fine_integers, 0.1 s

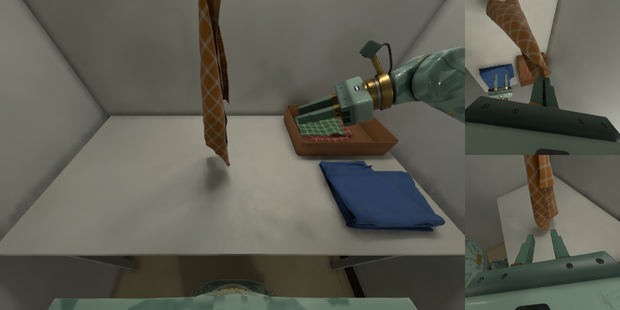R 482 -178 329, 25 81 -53, 95 -30 0, 33. L 568 39 573, 46 -39 -80, 86 -5 51, 3. Base. Head 0 49. Camera 152 0 552, 66 0 -75, 0 -100 0
48222,-17806,32885,-18852,-13768,-10440,3291,56765,3889,57315,19079,16188,1327,265,0,0,0,-13,8503

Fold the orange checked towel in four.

48223,-17810,32884,-18851,-13768,-10440,3291,56939,3766,57264,18200,17213,912,569,8,13,1,-11,8504
